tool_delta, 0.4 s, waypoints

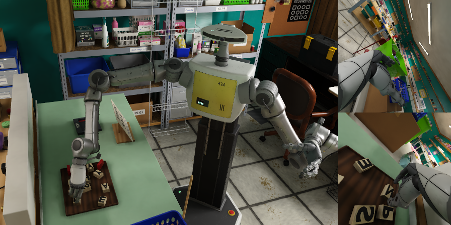R -362 1148 1064, -23 97 -7, 18 -2 -98, 31, tips 13 18 134, 16 83 136, 7 47 81, -11 43 72. L 495 731 896, -92 -12 -37, -33 -24 91, 104, tips 9 10 133, 25 -112 135, 6 -113 135, -11 -113 131. Base. Camera 1199, 3 53 85, 100 -6 0

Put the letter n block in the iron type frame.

R505500517500500501501t500500500i500500500m500500500r500500500 L500500500 B501500500
